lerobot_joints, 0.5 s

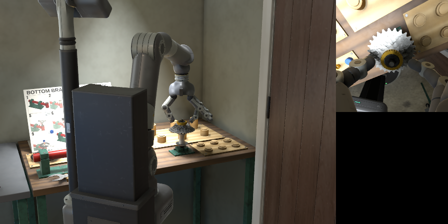R joints -3 13 0 94 -25 86 51, 575 26 149, 0 -1 -100, 29 -96 1, 64, tips 0 -45 169, 30 124 158, 0 42 172, -30 124 157. Torso joints 562. Base. Camera -1137 -600 683, 89 36 -26, 37 -93 -1
{"j1.pos": -3.4, "j2.pos": 13.3, "j3.pos": -0.3, "j4.pos": 94.2, "j5.pos": -25.2, "j6.pos": 85.8, "j7.pos": 51.3, "grip.pos": 42, "thumb_x.pos": 0.0, "thumb_y.pos": -44.6, "thumb_z.pos": 169.5, "index_x.pos": 30.3, "index_y.pos": 123.9, "index_z.pos": 157.8, "middle_x.pos": 0.0, "middle_y.pos": 42.3, "middle_z.pos": 171.9, "ring_x.pos": -30.3, "ring_y.pos": 124.1, "ring_z.pos": 157.4, "t1.pos": 561.8, "forward.pos": 0.0, "left.pos": 0.0, "turn_left.pos": 0.0}

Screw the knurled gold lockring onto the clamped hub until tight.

{"j1.pos": -3.4, "j2.pos": 3.7, "j3.pos": -0.9, "j4.pos": 97.9, "j5.pos": -22.5, "j6.pos": 81.4, "j7.pos": 57.2, "grip.pos": 42, "thumb_x.pos": 0.0, "thumb_y.pos": -45.1, "thumb_z.pos": 169.6, "index_x.pos": 30.3, "index_y.pos": 125.3, "index_z.pos": 156.9, "middle_x.pos": 0.0, "middle_y.pos": 41.5, "middle_z.pos": 172.0, "ring_x.pos": -30.3, "ring_y.pos": 124.5, "ring_z.pos": 157.1, "t1.pos": 561.8, "forward.pos": -0.1, "left.pos": 0.0, "turn_left.pos": 0.0}
